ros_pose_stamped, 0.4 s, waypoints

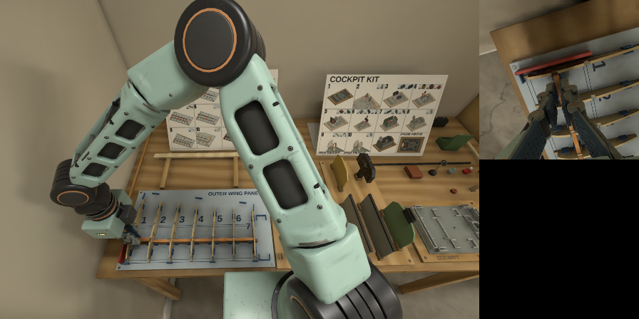R 216 426 914, 0 -1 -100, 100 0 0, 7. Base. Head -1 52. Camera -4 134 1535, 62 -1 -78, -1 -100 0
pose: {position: {x: 0.2155, y: 0.4261, z: 0.9140}, orientation: {x: 0.706, y: 0.708, z: -0.003, w: 0.001}}
gripper: {position: 0.0068}
base: {forward: 0.0000, left: 0.0000, turn_left: 0.000}
head: {pan: -0.010, tilt: 0.899}

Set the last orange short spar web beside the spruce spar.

pose: {position: {x: 0.2154, y: 0.4257, z: 0.9036}, orientation: {x: 0.705, y: 0.709, z: -0.002, w: 0.001}}
gripper: {position: 0.0000}
base: {forward: 0.0000, left: -0.0002, turn_left: 0.000}
